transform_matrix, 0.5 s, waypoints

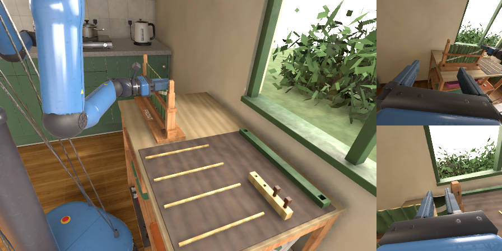R 439 -278 259, 77 -63 1, -63 -77 -1, 30. L 527 418 294, 54 -83 -14, -84 -55 0, 94. Base. Camera -319 -737 589, 78 35 -52, 45 -89 7
right matrix: -0.013 -0.634 0.773 0.439 -0.007 -0.773 -0.634 -0.278 1.000 -0.014 0.005 0.259; gripper: 0.030
left matrix: 0.079 -0.838 0.540 0.527 -0.119 -0.545 -0.830 0.418 0.990 0.001 -0.143 0.294; gripper: 0.094
base: 0.000 0.000 0.000

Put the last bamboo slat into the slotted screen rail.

right matrix: -0.013 -0.634 0.773 0.438 -0.008 -0.773 -0.634 -0.277 1.000 -0.015 0.004 0.246; gripper: 0.000
